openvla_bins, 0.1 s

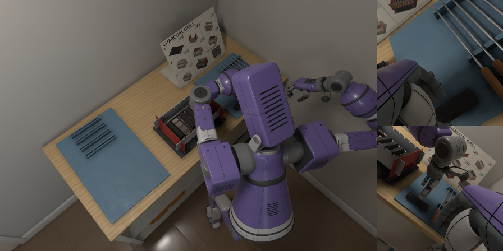R 505 -135 1168, -1 46 89, -75 -59 30, 28, tips 15 25 124, 23 69 125, 6 68 125, -10 40 66. L 301 -153 1371, 29 68 67, 65 38 -66, 42, tips 15 -19 124, 24 -75 125, 7 -75 125, -10 -40 66. Base. Camera 1222, 1 -46 -89

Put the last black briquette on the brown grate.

128 128 128 128 128 128 74 128 128 128 128 128 128 128 128 128 128 128 128 128 129 130 128 128 127 110 128 128 128 128 128 128 128 128 128 128 128 128 128 128 128
